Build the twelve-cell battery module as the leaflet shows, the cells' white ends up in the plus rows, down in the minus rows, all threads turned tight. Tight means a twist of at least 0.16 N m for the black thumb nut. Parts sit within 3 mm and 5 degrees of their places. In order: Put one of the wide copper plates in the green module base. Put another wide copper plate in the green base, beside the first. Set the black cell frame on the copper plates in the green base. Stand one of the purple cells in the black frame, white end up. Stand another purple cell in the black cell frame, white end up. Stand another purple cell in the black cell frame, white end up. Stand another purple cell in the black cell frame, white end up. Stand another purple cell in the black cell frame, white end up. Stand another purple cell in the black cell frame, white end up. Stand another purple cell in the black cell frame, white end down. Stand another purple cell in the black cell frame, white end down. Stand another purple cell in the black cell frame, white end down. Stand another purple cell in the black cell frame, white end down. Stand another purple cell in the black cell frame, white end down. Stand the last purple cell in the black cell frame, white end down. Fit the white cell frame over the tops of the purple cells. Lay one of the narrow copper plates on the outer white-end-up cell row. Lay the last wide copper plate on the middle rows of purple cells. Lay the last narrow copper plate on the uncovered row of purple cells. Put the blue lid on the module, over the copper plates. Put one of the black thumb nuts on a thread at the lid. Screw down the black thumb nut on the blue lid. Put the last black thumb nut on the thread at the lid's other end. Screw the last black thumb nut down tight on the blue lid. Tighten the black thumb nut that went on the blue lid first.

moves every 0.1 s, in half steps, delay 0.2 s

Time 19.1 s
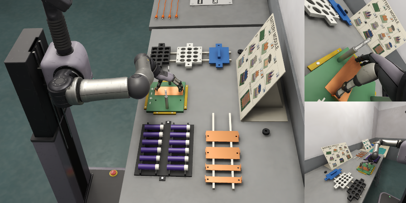C542 R491809613504600502600496497081t516484601i518588604m504597605r490589602e465743540

Rm498517492
Rt502492496m499511496
Rt494493496m500494501
Rt493493496
Rt494495497m499496500
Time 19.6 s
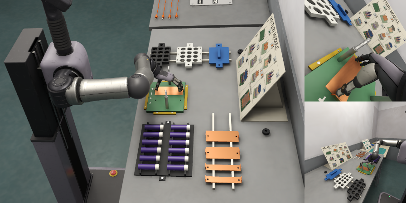C542 R491809613504600502600496497081t515484601i518588604m503598603r490589602e465743540

Rt496496498m499498501
Rt497496497
Rt496495497
hold
Rt496495497
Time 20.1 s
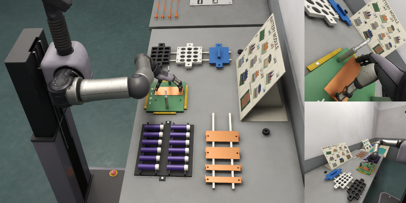C542 R492809613504600502600496497081t508481599i518588604m502593605r490589602e465743541

Rt496495496
Rt496495496
hold
Rt497495497
Rt497495497
Rt502501501m501496500
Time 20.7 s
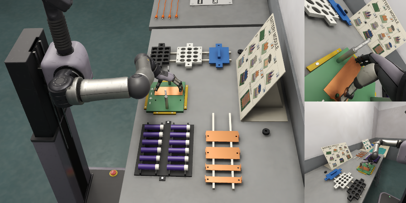C542 R492809613504600502600496497081t504480598i518588604m502593605r490589602e465743541

R496484500t512513506
R498464498t514515507
R516454475t508510504
R537456445t501502501m500499501
R557470414t498498499e487484419
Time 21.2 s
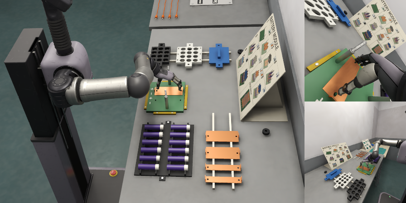C542 R492805612504600502600496497081t515493604i518588604m503589605r490589602e465740539

R568482399
R573490392
R573494390498500502500t499499500
R575492390e470498423
R575492390e468502427
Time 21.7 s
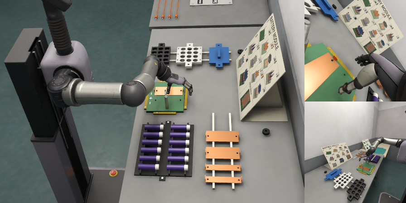C542 R506801592504600502600496497081t513490603i518588604m503589606r490589602e461737521

R573494390
R573492390
R573492392
R575492392
R575492392498500500500e484510473
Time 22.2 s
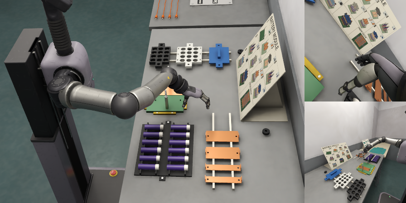C542 R522800568503600501600497497081t513490603i518588604m503588606r490589602e454737508

R573492390e488510479
R571498393e495518488
R566506399
R550520426
R527534458
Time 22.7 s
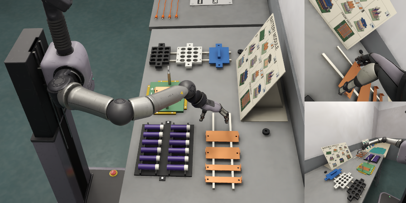C542 R538799544502600500600498497081t513490604i518588604m503588606r490589602e452740504

R509536487498500500500
R500522500
hold
hold
hold
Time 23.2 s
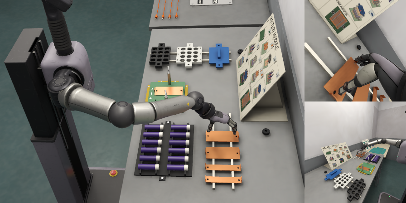C542 R542805539502600500600498497081t513490604i518588604m503588606r490589602e453743504

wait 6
R500506502500502502500
R502514502
R502522502
R502522504
R500516502
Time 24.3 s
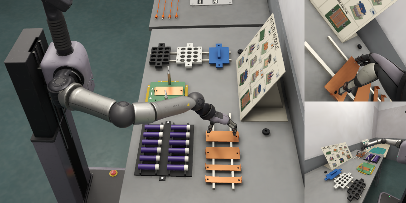C542 R542807539501600500600499496081t513490604i518588604m503588606r490589602e453744505

hold
hold
hold
Rt500495498m500510498
Rt501487494m500512497
Rm500510498
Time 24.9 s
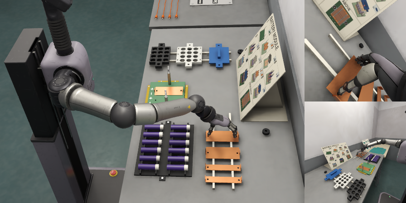C542 R542809539501600500600499496081t512489603i518588604m503591605r490589602e454745506

hold
Rt502494497m500507498
Rt504495498m501511496
Rt505496498m501514494
Rt508495498m501516493
Rt508494497m499517491
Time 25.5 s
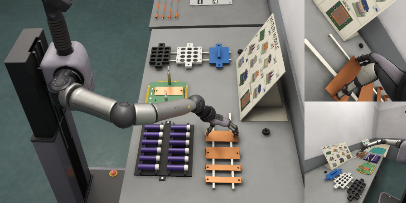C542 R542809539502600500600498496081t514484601i518588604m504598604r490589602e454745506

Rt508492496m498516491
hold
hold
R498476502
R496450506
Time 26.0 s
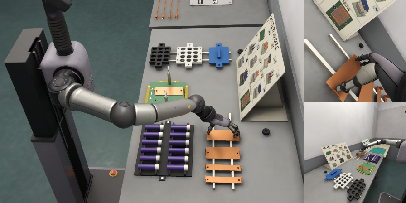C542 R542809539501600500600499496081t522489603i518588604m504603602r490589602e454744506

R487416517e489464487
R469398534e483456483
R447404558e483452485
R427422578e485456489
R414444595e488462495
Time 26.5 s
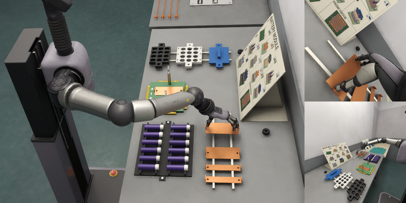C542 R539796542502600500600498496081t523490603i518588604m504604602r490589602e451737503

R408456601e494468502
R405464603500498500500
R405466603
R407464605
R407464605e515468537
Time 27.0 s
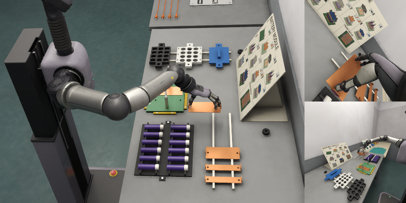C542 R521785561502600500600498497081t523490603i518588604m504604602r490589602e450730504

R407464605500498500500e519470544
R405468603e520472552
R405480603e523472562
R410500599e526480570
R425542584e531502565
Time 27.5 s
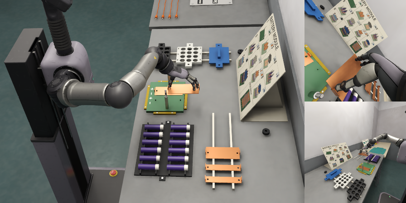C542 R502778583503600500600497498081t523490603i518588604m504604602r490589602e454723513

R445582562e533528559
R467614535500498502500e531548541
R485622515e526558526
R496606506e519554516
R498582502e513544511
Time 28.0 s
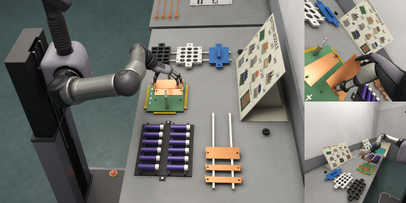C542 R489792598502600500600498498081t523490603i518588604m504604602r490589602e460728525

R498546502
R498520500
hold
hold
hold
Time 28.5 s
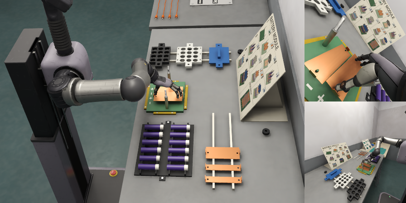C542 R488805598502600500600498499081t523490603i518588604m504604602r490589602e462734527

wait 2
R498498500500498500500
R496500496500494504500
R497502492498492506500
R497504492
R498508496
R498512500
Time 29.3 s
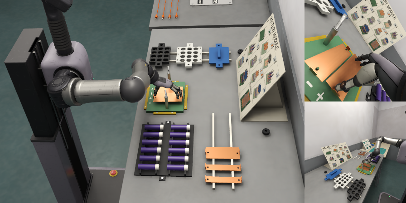C542 R488806597500600499600500502081t523490603i518588604m504604602r490589602e462734526

R498514502
R498512502
R500512502
R500512500
R498510500
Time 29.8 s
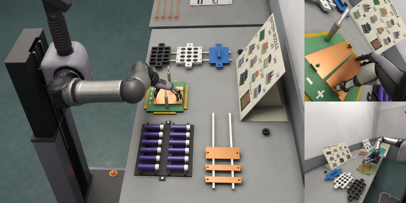C542 R488809597499600499600501502081t523490603i518588604m504604602r490589602e462735526

R498506500
R498498502m499497501
Rm498495502
Rm497493503
Rt503490496
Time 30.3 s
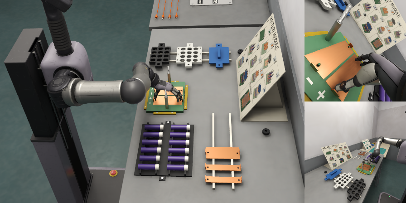C542 R488809597499600499600501502081t524488602i518588604m504601603r490589602e462736526

Rt505491496m498497502
R494498502t506492496m500500501
R494500502t491494497m502489501
Rt489496498m504489502
Rt491497498
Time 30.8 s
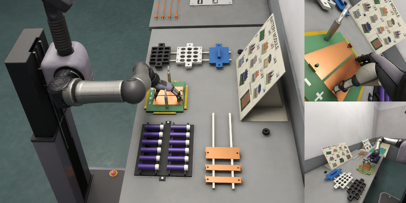C542 R489809596500600499600500502081t525486602i518588604m501595605r490589602e462736526

Rt492500499
Rt494499499
hold
hold
Rt501498499
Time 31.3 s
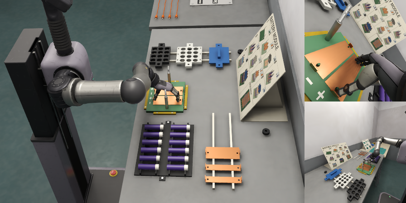C542 R488810596499600499600501502081t512487601i518588604m505587607r490589602e462736526

Rt503497499
hold
Rt504497498
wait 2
R498480502t501498499
R498458502t499499500
R498428502i500501500r500501500
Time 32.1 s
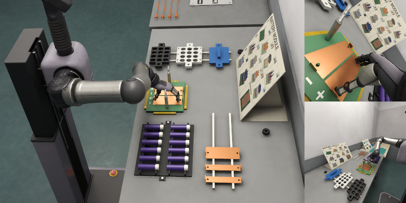C542 R488809596499600499600501502081t515488601i518588604m505586607r490589602e462735526

R498406502t500501501i500502499m499501499r500501500
R500390502t499502502i500501500r500499500e480444480
R500384502t499502502m499502499r500499500e478446480
R500394500t500502501i500499500e479454484
R498410502t499502501i500498501m499501499e481460488
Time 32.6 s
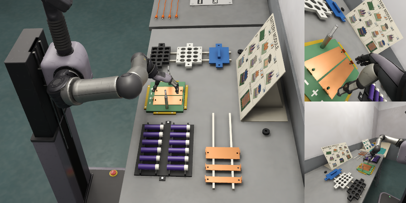C542 R488792597499600499600501502081t514488602i518590604m504587606r490589602e459725523

R498442502
hold
hold
hold
hold
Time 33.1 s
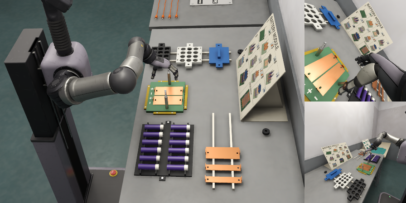C542 R488778597499600499600501502081t513490604i518588605m503588605r490589602e456720522

hold
hold
R500500500
R500502500
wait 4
Rt500497499i500504498m500502499r500501500
Rt500490495i500512494m500508496r500505498
Rt499484491i500517490m500514492r500512494
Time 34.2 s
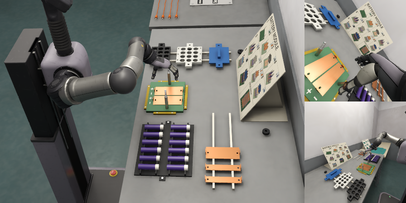C542 R488778596499600499600501502081t513490604i518588605m503588605r490589602e456720522

Rt498483488i500518488m500516490r500515491
Rt497488490i500514490m500515490r500515489
Ri500510491m500509493r500509493
Rt499497497i500508492r500507494
Rt502499498i500506493
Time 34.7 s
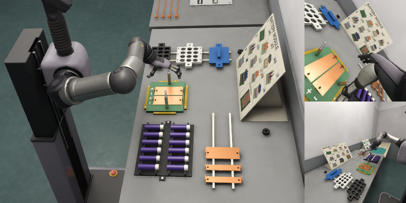C542 R488778596499600499600501502081t511471591i517606595m503608593r489606592e456720522

Ri500504495
B499503500
Ri500498500 B497512500
B493524500
B490536500
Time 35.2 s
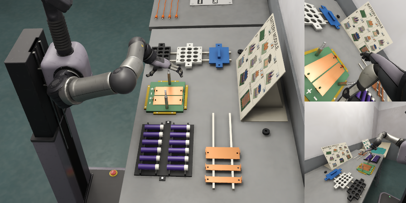C542 R488778597499600499600501502081t512469589i517612589m503610591r489611588e456720523

B487546500
B485555500
B482561500
B481565500
B481566500
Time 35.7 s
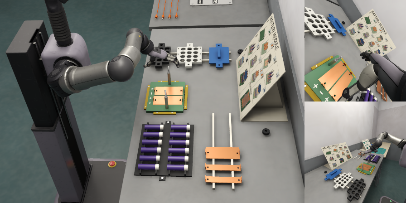C542 R484778619499600499600501502081t512469588i517610590m503610591r489611588e451720548

B482565500
B483561500
B484556500
B486548500
B489537500
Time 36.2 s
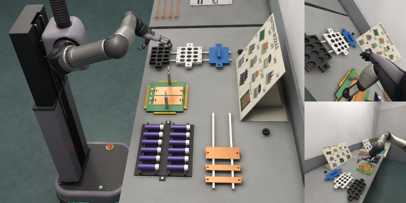C542 R478778653499600499600501502081t512469588i517610590m503610591r489611588e445720581

B493526500
B496514500
hold
hold
hold
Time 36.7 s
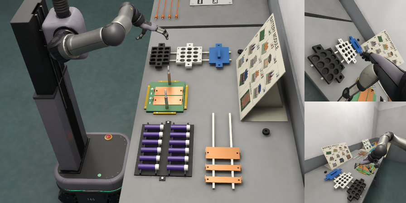C542 R475778669499600499600501502081t512469588i517610590m503610591r489611588e443720593

hold
hold
R503516514500502500500t500503504i500495504m500495504r500495504
R510536527500506500500t500504505i500490508r500490508
R518564548500510498500i500496504m500495504r500495504
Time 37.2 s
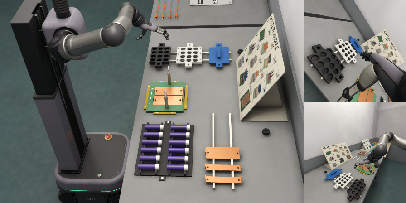C542 R475778668499600499600501502081t512469589i517610590m503610591r489611588e443720594

R525582562500514498500t500503503i500496504m500495504r500495504e536546581
R527596568500516498500i500497502m500495504r500497502
R525598562502514498500t500502501
R517588541502510498500t500503502
R506570521
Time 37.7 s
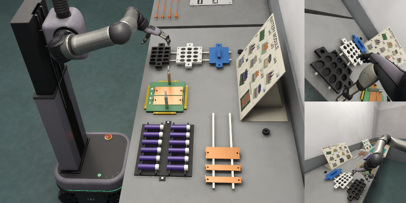C542 R480794679499600499600501494081t512474595i517601597m503602598r489602595e450729610

R500542506t500506503i500496502m500498501
Rt500501500i501500500m501500500
R498504502t500504501i500498501m500499500
Rt500499500i500502499m500501499
hold
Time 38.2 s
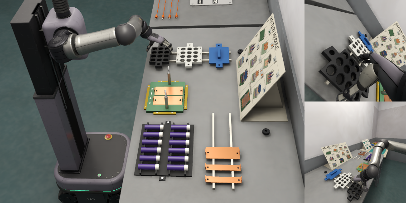C542 R481805682500600500600500490081t512479597i518598598m504600599r489601595e451734614

Rm500501500
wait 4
R500498500
hold
hold
R502510498e502512498
R502522496e502516496
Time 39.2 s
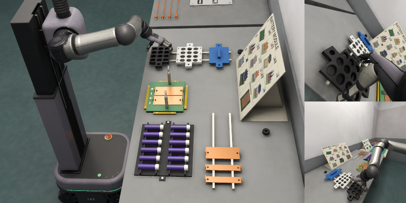C542 R481805683500600500600500490081t512479597i517600598m503601599r489601595e451734614

R502532496e504524502
R500530498
R500522502
hold
hold
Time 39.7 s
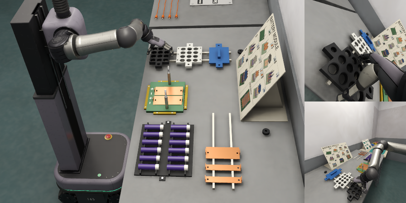C542 R482811682500600500600500490081t512479597i517600598m503601599r489601595e451737614

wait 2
R498498500t500505503i500495503m500495503r500495503
hold
Ri500495503m500495503r500496503
Ri500496503m500495503r500496503
Ri500501500m500495503r500496503
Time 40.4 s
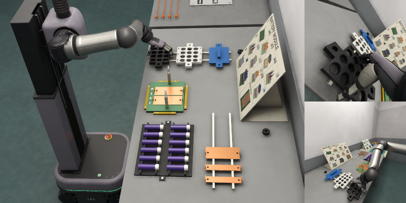C542 R482811682500600500600500490081t512482600i517596600m503597601r490597598e452738614

Rm500495503r500495503
Ri500494502m500499500r500493502
Rt500508503i500491504m500498500
Rt500515504i500488504m500497499r500498501
Rt500518504m500495500
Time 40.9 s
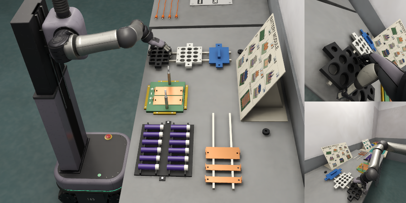C542 R482811682500600500600500490081t513482600i517594602m503592604r490591601e452737614

Rt500518504i500488504m500494501r500499500
Rt499516504r500496501
Ri500486505m500493502
Rr500497501
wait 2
R500482500
R500458498
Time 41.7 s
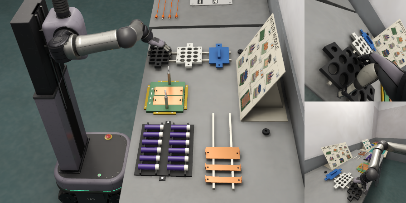C542 R482811682500600500600500490081t513485601i518594602m503592604r489592601e452737614

R501424492
R502400480e487446463
R504390456e481442442
R506396432e474448420
R510414406t498516503i499487504r501497501e468458403
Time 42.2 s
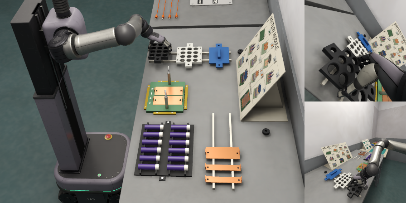C542 R482798680500600500600500490081t513485601i518594602m503592604r489592601e450729609

R511434391e461470392
R512450381e453480388
R512458379e447488391
R512466377e440498393
R512472375e434504398
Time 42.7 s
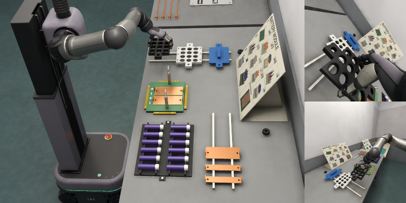C542 R485783659500600500600500491081t513486601i517594602m503592604r490592601e441722586

R512480375e430510404
R512484373e425516410
R512490373t497514503i500486505m501492502r501496501e424524418
R512494373e424530426
R512498377
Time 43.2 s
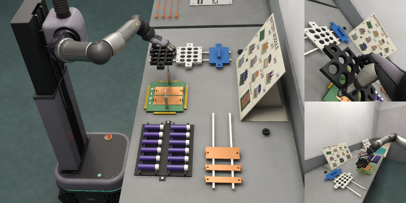C542 R488778631500600500600500491081t513486601i517594602m503592604r490592601e426725565

R511504389
R508520420
R504532456
R501530484
Rt500516503i499487504m500494500r500497501
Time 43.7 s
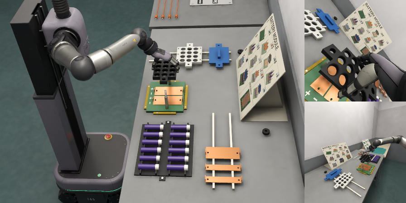C542 R490779607500600500600500491081t511485601i518594602m504591605r490592601e413731555

R500502502
hold
hold
hold
hold
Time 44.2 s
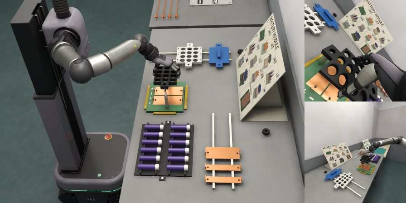C542 R490783606500600500600500490081t512486601i518594602m503592604r490592601e413732555

hold
hold
hold
R498498504
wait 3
R500496502504500498500
R500494500510500497500t500515503i498487504m501493501
R500494498514500495500
R500498496516498495500
R500518498512498497500
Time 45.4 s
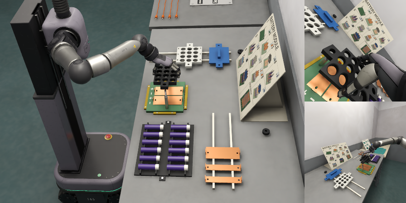C542 R490782606501600505600499490081t513485601i518594602m503591605r490592601e412732554

R500538500508500499500
R498554502
R498554502502500500500
R498546502t498515503i499488504r500497501
R500538502
